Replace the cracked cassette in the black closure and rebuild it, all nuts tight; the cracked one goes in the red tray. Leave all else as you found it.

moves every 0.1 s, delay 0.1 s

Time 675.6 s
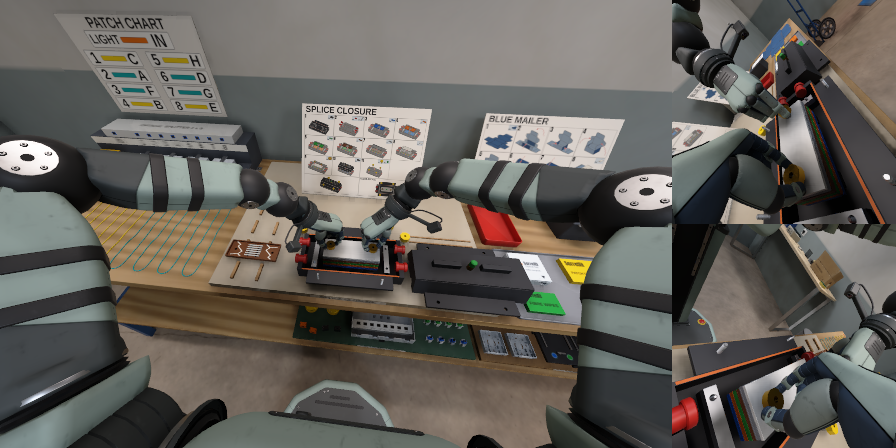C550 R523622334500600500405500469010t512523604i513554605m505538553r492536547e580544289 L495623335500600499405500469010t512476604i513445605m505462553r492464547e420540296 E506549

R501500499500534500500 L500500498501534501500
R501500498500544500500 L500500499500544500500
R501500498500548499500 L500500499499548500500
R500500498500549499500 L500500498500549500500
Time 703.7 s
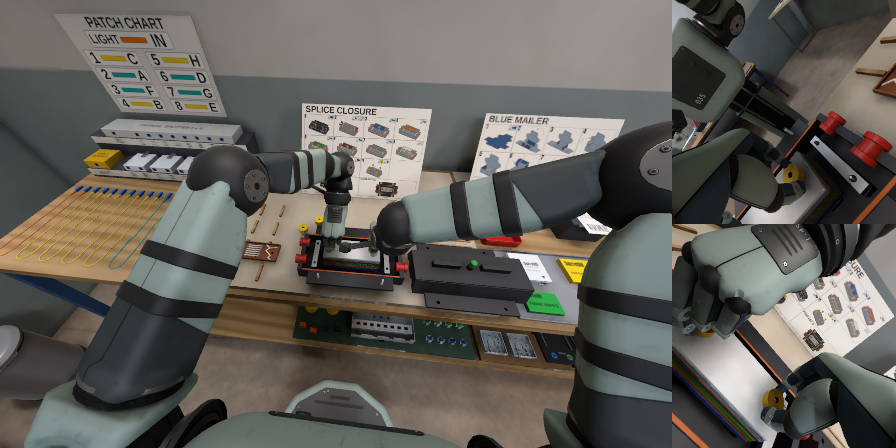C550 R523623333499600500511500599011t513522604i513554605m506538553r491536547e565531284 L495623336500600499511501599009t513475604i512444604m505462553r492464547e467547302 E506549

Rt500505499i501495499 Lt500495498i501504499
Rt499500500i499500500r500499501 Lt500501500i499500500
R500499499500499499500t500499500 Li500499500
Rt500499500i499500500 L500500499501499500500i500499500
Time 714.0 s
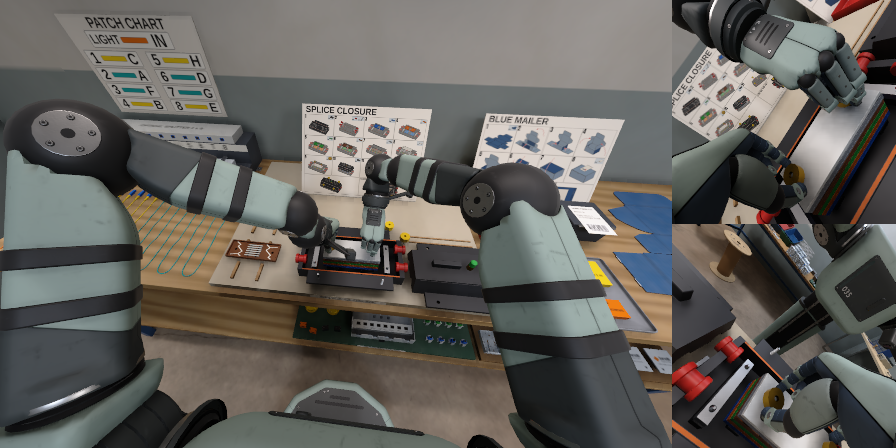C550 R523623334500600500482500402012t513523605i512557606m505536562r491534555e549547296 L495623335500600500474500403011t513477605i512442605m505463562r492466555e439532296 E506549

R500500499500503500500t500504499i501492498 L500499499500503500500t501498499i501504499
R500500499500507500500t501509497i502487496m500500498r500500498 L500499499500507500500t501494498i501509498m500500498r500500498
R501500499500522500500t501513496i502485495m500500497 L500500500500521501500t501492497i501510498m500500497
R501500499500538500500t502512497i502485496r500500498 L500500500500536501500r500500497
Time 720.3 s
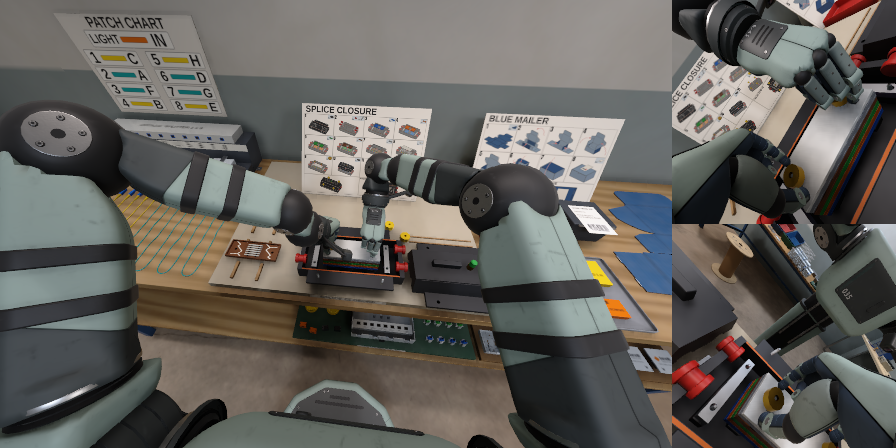C550 R523623334500600500484500401020t512517604i513562605m505537562r492534555e549548296 L495623335500600500468500405018t513482604i513439605m506464562r492467555e437532296 E506549

R500499498t501504500i500497500 Lt500496500i500503500
R500499498t501505500i500496500 Lt500495500i500504500
R500499498500501500500i500496500 Lt500495500i500504500
Rt500504500i500496500 L500499499500501500500t500496500i500504500
Rt500504500i500496500 Lt500496500i500499500
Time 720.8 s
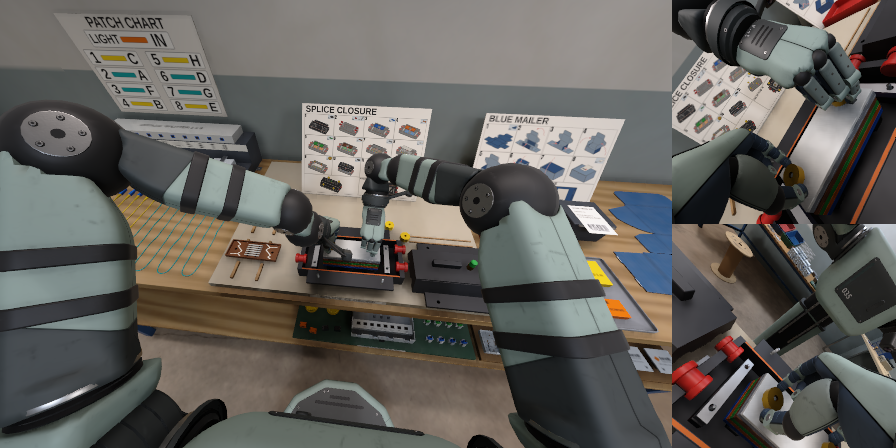C550 R523623334500600500483500401014t513521604i513559605m505537562r492534555e549548296 L495623335500600500468500405012t513478604i513442605m506464562r492467555e437532296 E506549

R500499499500501500500i500501500 L500500498500501500500t500496500
R500499499500502500500t500501500i500498500 L500500498500502500500t500498499i500504499
R500500499500504500500t500505498i501493498m500500499r500500499 L500500499500504500500t501493498i501510498m500500498r500499498
R501500498500517500500t501510497i502488497m500500497r500500497 L500500500500516501500t501489496i502514496m500500497r500500497
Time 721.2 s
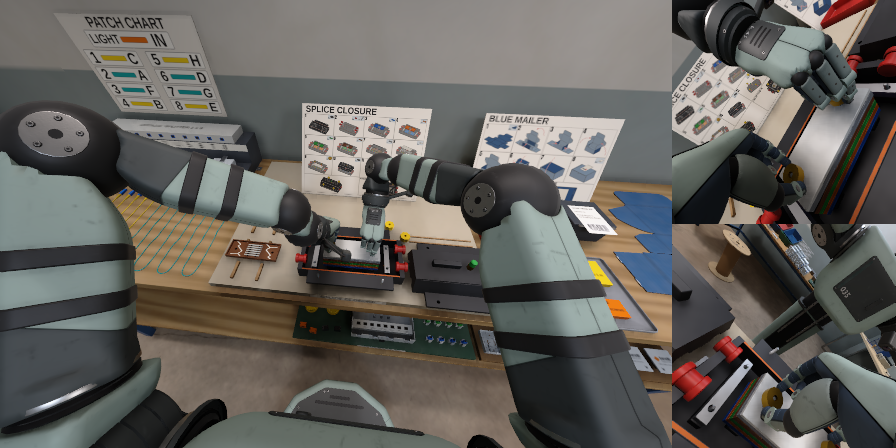C550 R523623334500600500481500402012t513523605i513558605m505537562r492534555e550548296 L495623335500600500465500406010t513475604i513442605m506464562r492467555e435532296 E506549

R501500498501534500500t501512497i502488497 L500499500500532501500i502513497
R501499499501547500500t502510498i501490498m500500497 L499499500500544500500m500500497r500500498
R501500499500553500500t503511497i501490497m500500497r500500498 L500499500500550500500t500489497r500500498e466522502
R501500498500555500500r500500498 L500500500500552500500m500500497r500500498
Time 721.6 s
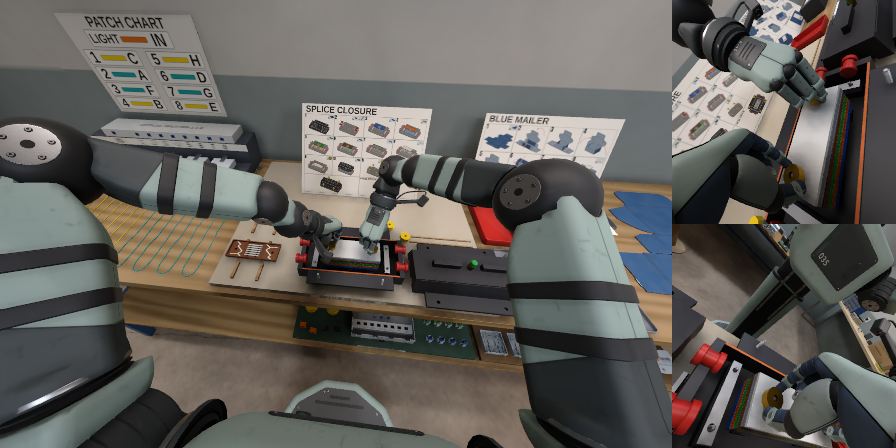C550 R523623334500600500435500424010t511524604i513556605m506537558r492534552e566544293 L495623335500600499426499433008t514475604i513443605m506464558r492466552e421538295 E506549

R501500498500556500500t503512497i501490497m500500497r500500498e552494481 L500500500500553500500r500500498
R501500498500557500500t504512497r500500498 L500500499500553500500
R501500497500556500500 L501500499500553500500m500500497r500500498
R500500497500556500500m500500498r500501498 L500500499500554500500
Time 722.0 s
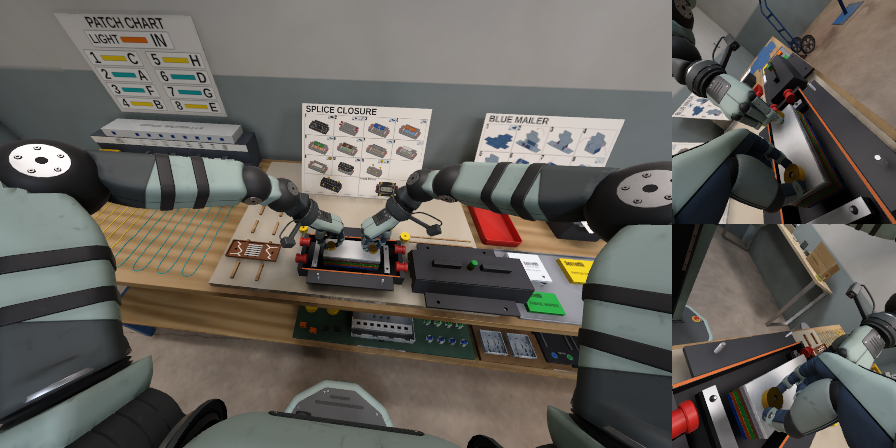C550 R523623334501600500400501494010t511524604i513555605m506537555r492534550e584541285 L495623335500600500400500503009t514475604i513444605m506464556r492466550e424542299 E506549

R500500497500556500500 L500500499500554500500
R500500497501556500500 L500500499500553500500i501511497m500499499r500499499
R499500497501556500500m500501499r500501499 L501501499500553501500
R498500497500555500500 L501501499500553501500
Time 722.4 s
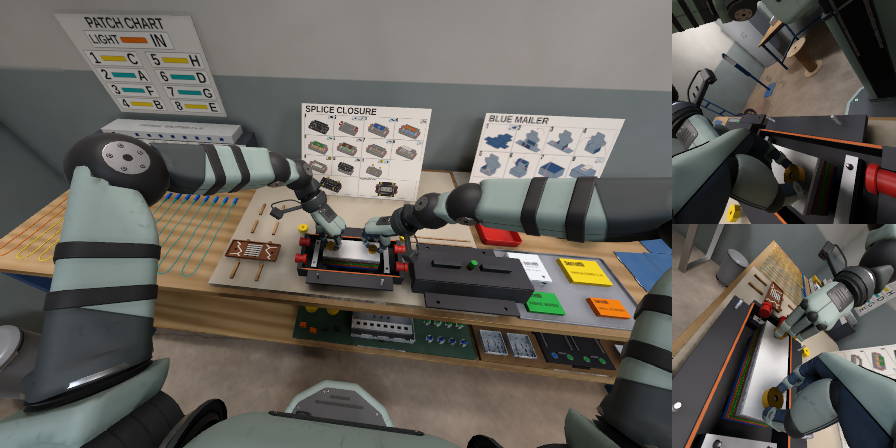C550 R523623334500600500427500568010t511524604i513555605m506537553r492535548e586536280 L495623336501600500430501571009t514475604i513444605m506463553r492466548e444543304 E506549

R498500498500554500500 L500501498500552501500
R498499498501550500500e448486511 L500501498500547500500t499488496r500499499
R498499498501543499500 L500501498501540500500
R498499499501529499500 L500501498501527501500
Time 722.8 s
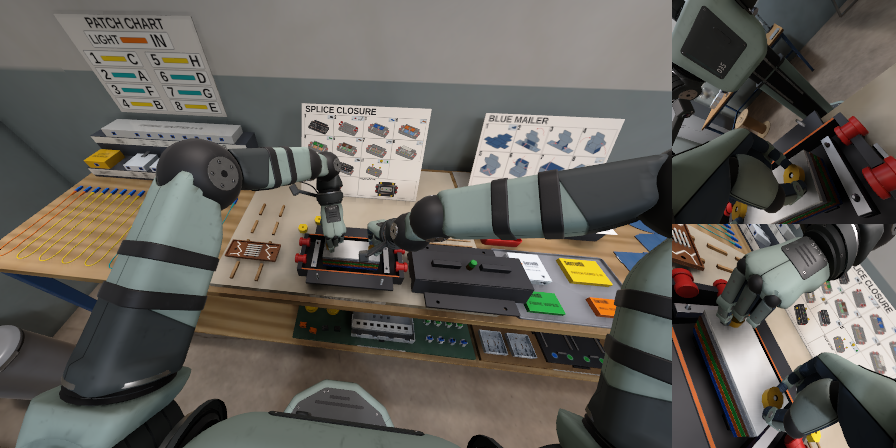C550 R523623333500600499484501599010t512524604i513555605m506538553r492536547e572530282 L494623336500600500486501599009t514475604i512444605m506463553r492465548e459546304 E506549

R498499499501514500500 L501500498500513501500
R498499499
hold
Rt505511497i501491498 Lt499489497i502510497r500499500
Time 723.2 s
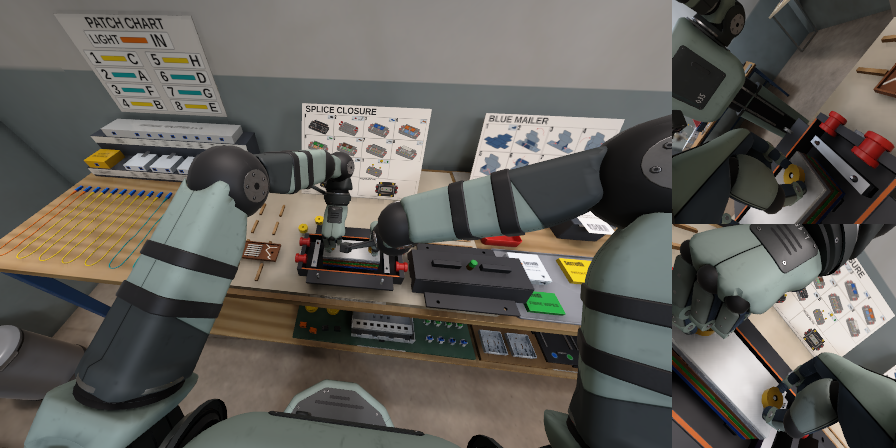C550 R523623333499600500511500599010t512524604i513555605m506538553r492536547e563529283 L495623336500600499510501599009t514476604i512445605m506463553r492464547e466547303 E506549

Rt502505499i500495499 Lt499495499i501505499
Rt499500500i500499500 Lt500501500i499500500r500501500
R498499499500499500500t499499500i501500500 Li500499500r500501500
Rt500499500i500501500 L500501499501499500500i500499500
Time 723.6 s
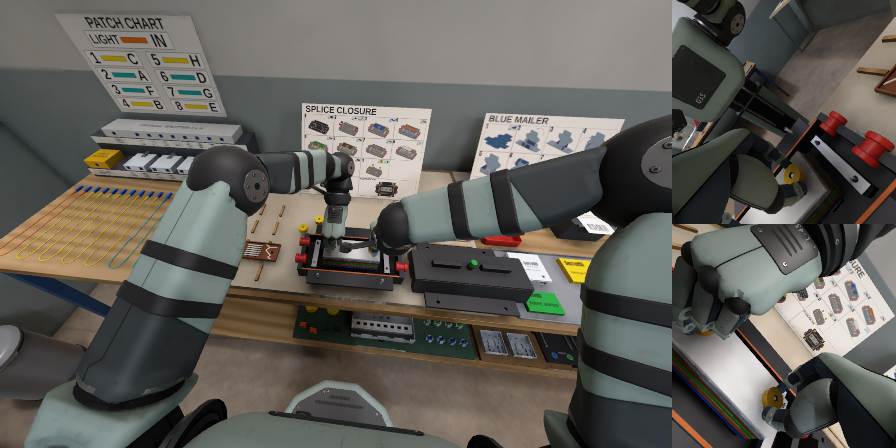C550 R523623333499600500510500599011t512523604i512556605m506538553r492536547e563529283 L495623336500600499510501599011t514477604i513444605m506463553r492464547e466547303 E506549

Lt499500500i500499500
R499499499500499499500t501499500i500501500 L499499499500499500500t500501500i500498500
R499500499500498499500t501497500i500503500 L499499499500498500500t500504500i500496500
R500500499500496500500t501497500 L499499499500496500500i500497500
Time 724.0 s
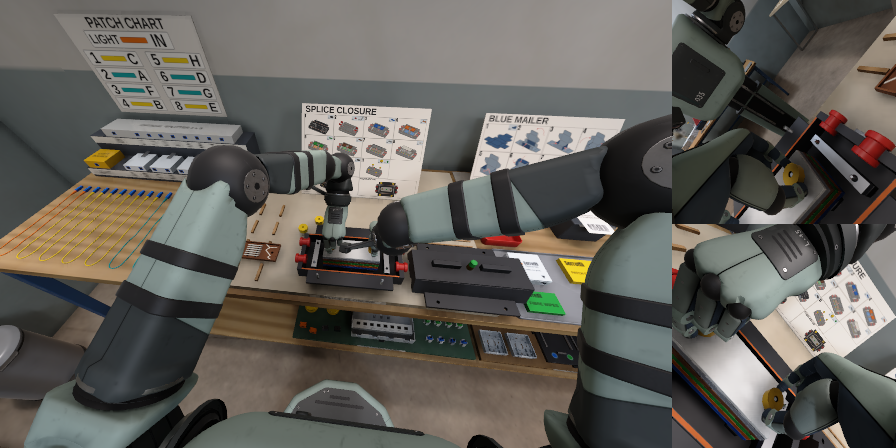C550 R523623333500600500509500600014t511521604i512558605m506538553r492536547e563528283 L495624336500600500509500600013t514478604i512442605m506463553r492465547e466547303 E506549

R500500499500486500500t500497500m500500501r500500501 L499499498500485500500t500503500m500501503r500501502
R501500499500471500500t500498500m500499505r500499504 L500499499500470500500t499502500m500500505r500501504
R501500498500459500500t501498500m500498506r500498505 L500499499500458500500m500500505r500502505
R500500499500453501500m500499506r500498505 L500499499500451500500i500499500m499500505r500501505
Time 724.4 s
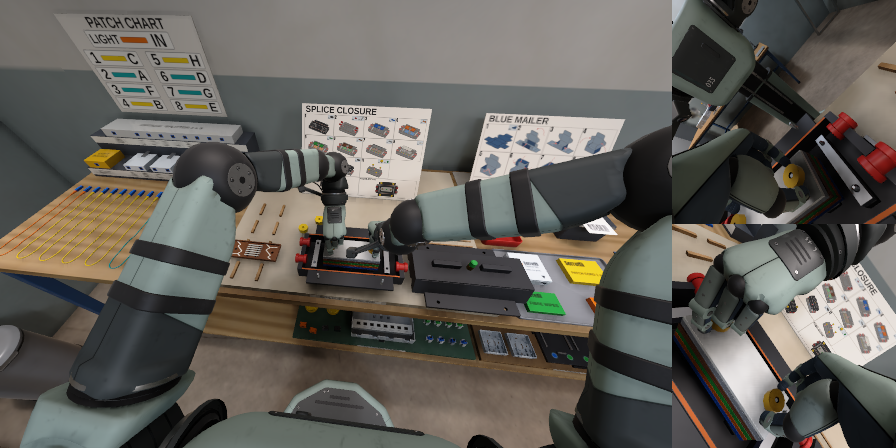C550 R523623333500600500480500598018t512518604i512561605m506537556r492535550e576531281 L495624336500600500479500598018t513482604i512439605m506463557r492466550e456545304 E506549

R500499499500451501500i500501500m500500505r500499504 L499499499500449500500m499500504r500500504
R500499499500449500500e530522499 L498499499500448499500m500500503e443499497
R499499500500449500500 L499498499500448499500m500500502r500500502
R499500500500449500500r500500501 L499498499500448500500
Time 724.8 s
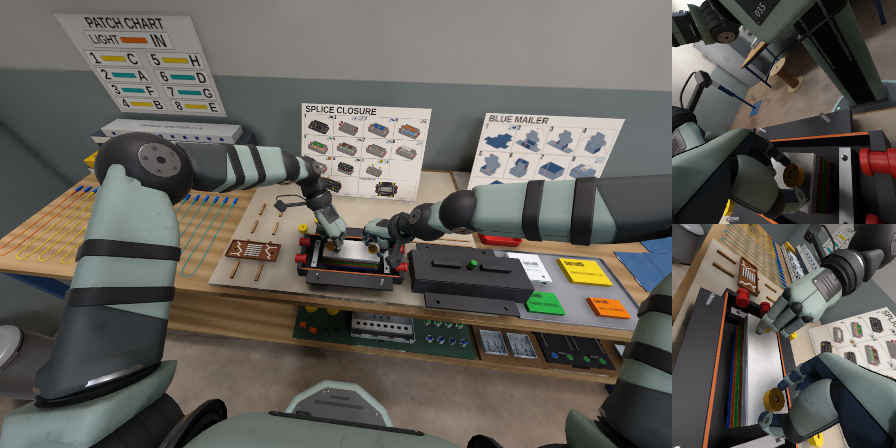C550 R523623333500600500427500568019t513517604i512561605m506536561r492533554e587536280 L495624336500600500425500566019t513482604i513438605m505463561r492466554e439543303 E506549

R500500500500449500500 L499499499500448500500
R500499499500449501500 L499499499501448499500e467501488
R500499498500450501500 L500499499501448499500
R500500498500450500500 L500499499500448500500
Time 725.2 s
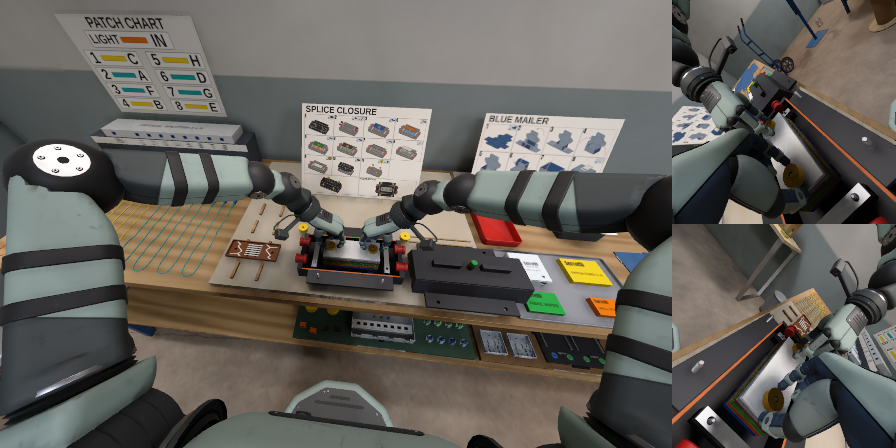C550 R523623334500600500400500493019t513517604i512562605m506536562r492533555e582541286 L495624335500600500401500487019t513482604i513438605m505464562r492467555e419542297 E506549

R500499499500450500500 L501499499500448500500
R500500499499450500500 L501499499501448500500
R500499498499450500500 L502499498501448499500e537483503
R500499498500450500500 L502499498500449499500
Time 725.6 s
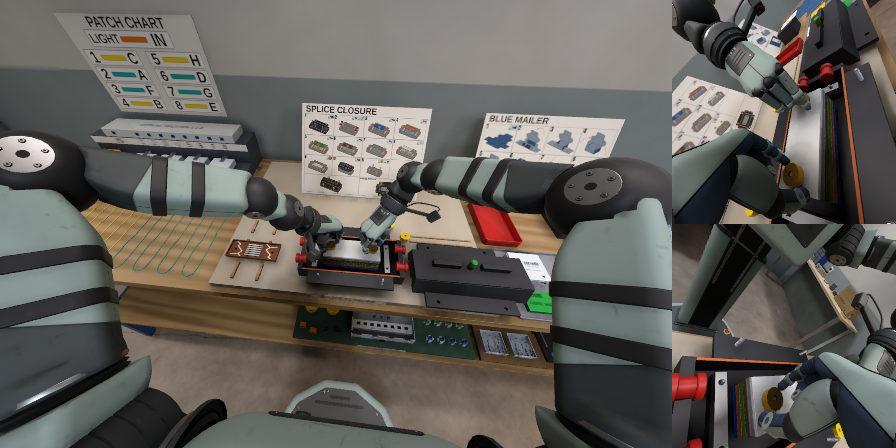C550 R523623334499600500424500435019t513517604i512562605m506536562r492533555e568544292 L495624335499600499430499429019t513482604i513438605m505464562r492466555e423538296 E506549

R500499498500454500500 L502499498500453500500
R500499498500461499500 L502499499501459500500
R501499498500474499500 L501499499501472500500
R500500499500489500500 L501499498500487500500
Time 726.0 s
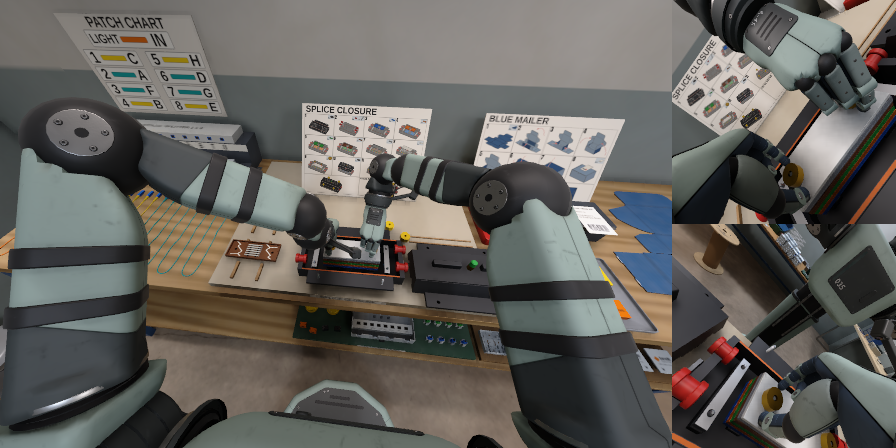C550 R523623334500600500485500401019t513517604i512562605m506536562r492533555e548548296 L495623335500600500494500400019t513482604i513438605m505464562r492466555e447531296 E506549

R499500499500498500500 L500500499
hold
hold
hold
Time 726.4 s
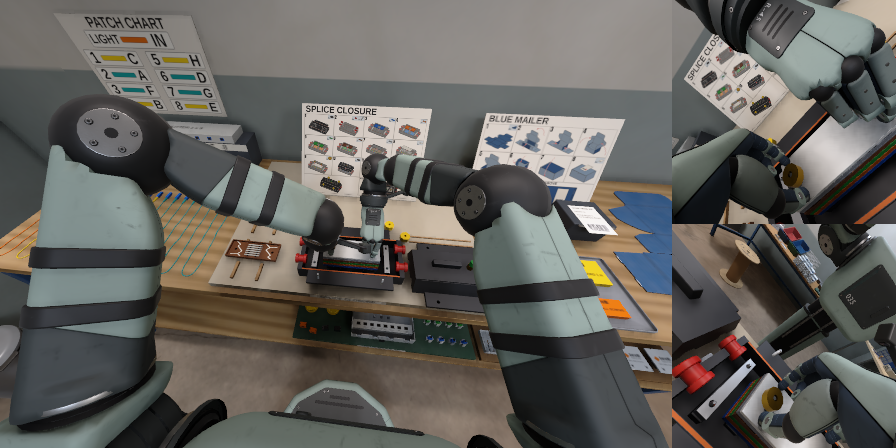C550 R523623334500600500490500401019t513517604i512562605m506536562r492533555e547548296 L495624335500600500500500400019t513482604i513438605m505464562r492466555e449531296 E506549

hold
R502499498
hold
hold
R500500499
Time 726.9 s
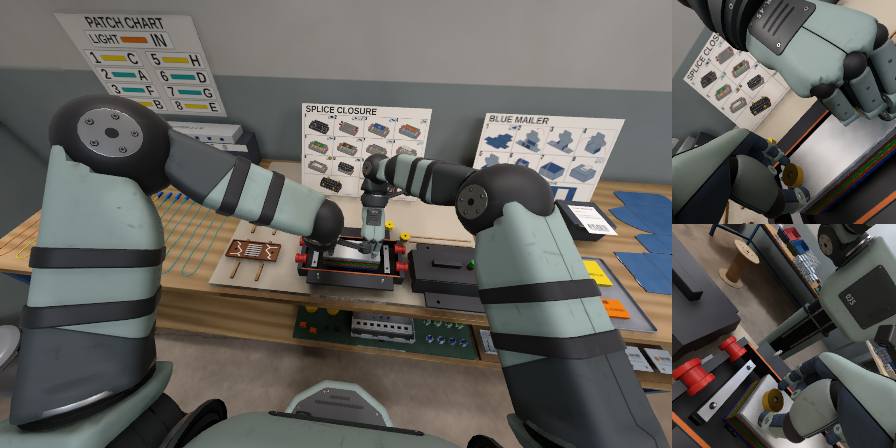C550 R523623333500600500489500401019t513517604i512562605m506536562r492533555e548548296 L495624335500600500500500400019t513482604i513438605m505464562r492466555e449531296 E506549

hold
Rt500502500i500498500 Lt500498500i500501500
Rt500505500i500495500 L500499499t500496500i500504500
Lt500496500
Rt500504500i500495500 L500499500t500496500i500504500
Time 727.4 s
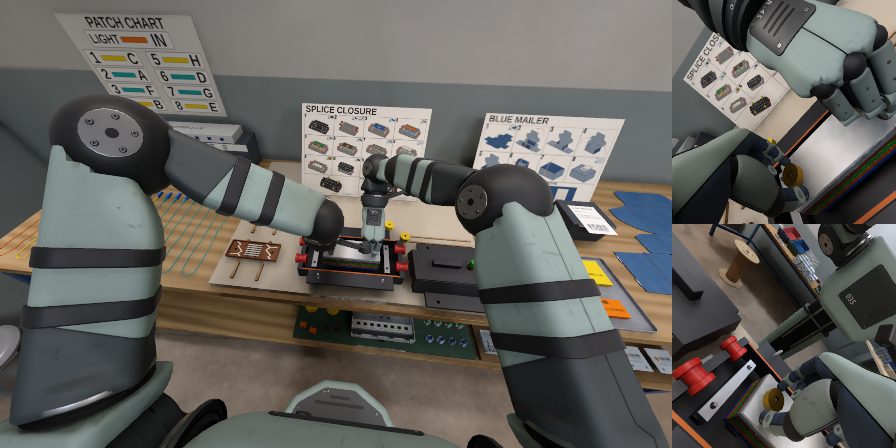C550 R523623334500600500489500401015t513520604i512559605m506536562r492533555e548548296 L495624335500600500500500400015t513480604i513440605m505464562r492466555e449531296 E506549

Rt500504500i500495500 Lt500496500i500505500
R500500499500501500500t500499500i500499500 L500499500500501500500
Rt500507498i501492498m500500499r500500499 L500499499t500497500i500501500
R500500499501502500500t501515496i502485495m500500497r500500498 L500499499500502500500t500497499i501505499
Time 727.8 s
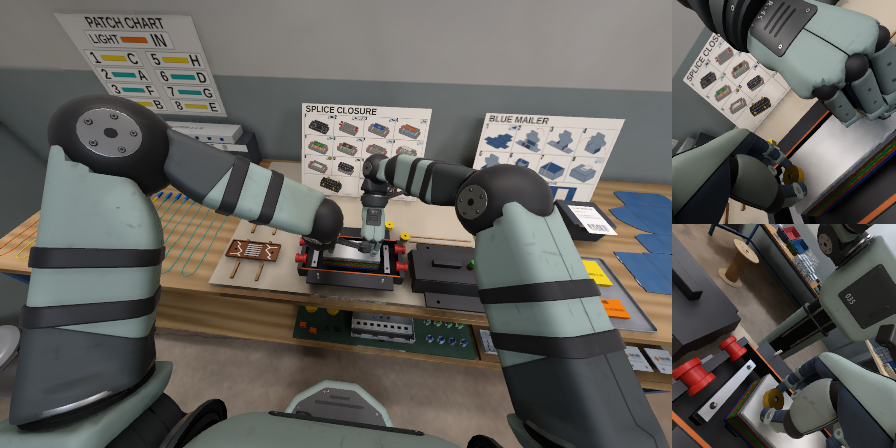C550 R523623334500600499489499401013t513522604i512557606m506536562r492533555e548548296 L495623336500600500499500400011t513477604i513443606m505464562r492466555e449531296 E506549

R500499499501506500500t502519494i504480493r500500497 L500499499500505500500t501490497i502512497m500500498r500499498
R501499499500515500500i503481493m500500497 L499499499501515500500t501483494i503519493m500500497r500500497
R501499499500524500500t501518494i503480493m500500497r500500498 L499499499501525500500t501482494i503519493
R501500499500531500500t502518494r500500498 L500499499500532500500t501482494i503519493m500500497r500500498e455512503
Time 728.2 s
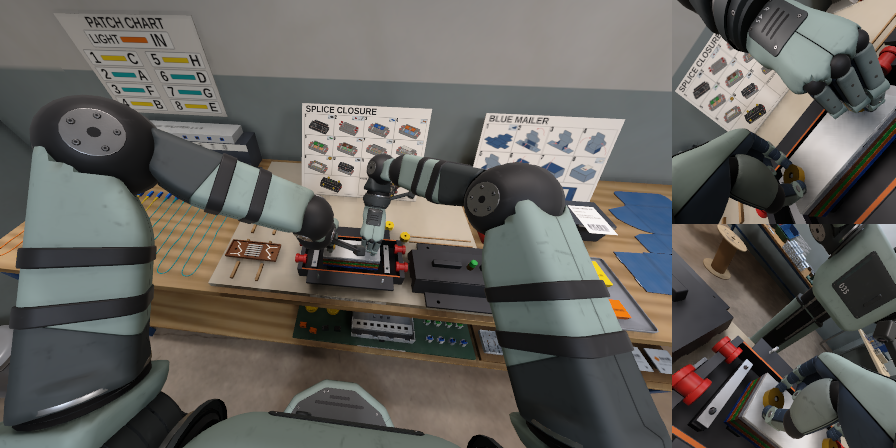C550 R523623334500600500474500403009t512524604i513555605m506536558r492533552e550547296 L495623336500600500485500401008t514475604i513445605m505463560r492466553e445531296 E506549

R500499499500531500500m500500497r500500498 L499499500500532500500r500500498
R500499499500524500500t504518494r500500498 L499499500500525500500m500500497r500500498
R500499499500516500500 L500499500501517500500r500500498
R500499499501512500500m500501498r500501498 L500499500501513500500
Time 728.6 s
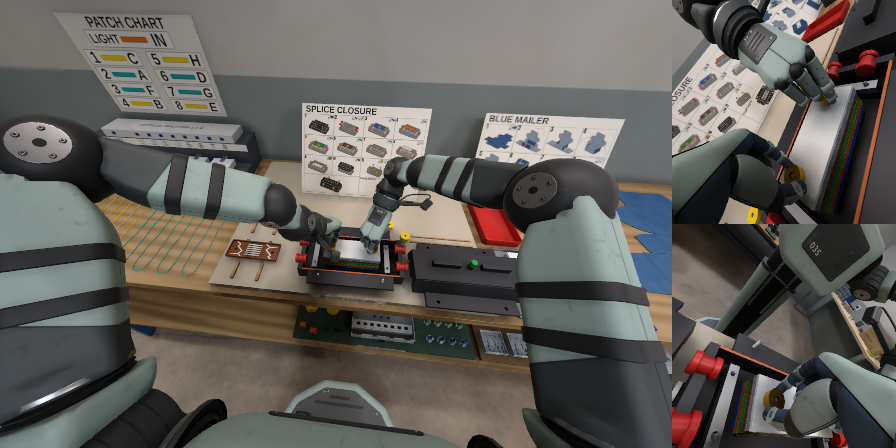C550 R523623334500600499438500421009t511524604i513555605m506536555r492534550e562545294 L495623336500600500445500416008t514475604i514445605m505463556r492466551e427536296 E506549

R500500499501511500500 L500499500500512500500t501481493m500500498r500500498
R500499499500512500500 L500499500500511500500
R501499499500512501500 L500499500500511500500
R501500499500511500500i503482494m500500499r500501499 L500499500500512500500m500499498r500499499
